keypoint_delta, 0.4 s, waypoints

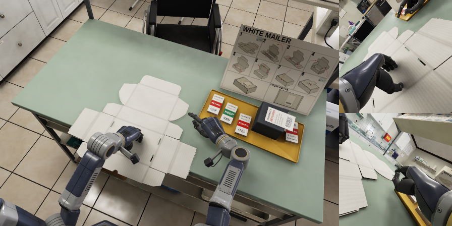R 157 876 495, -31 79 53, -40 -62 68, 0, tips 33 78 94, 29 110 121, 5 40 64, -10 37 59, -22 38 55. L -107 885 404, 2 100 2, -51 3 -86, 51, tips 15 -14 124, 21 -79 126, 3 -80 125, -12 -81 122, -28 -83 109. Base. Camera 1753, 3 84 54, 100 -4 0

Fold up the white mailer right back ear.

R500500500500500500500500501m500500500r500500500l500500500 L486513464522509564524467565t500503501i500498500m501498500r500500500l500500500 B500500500
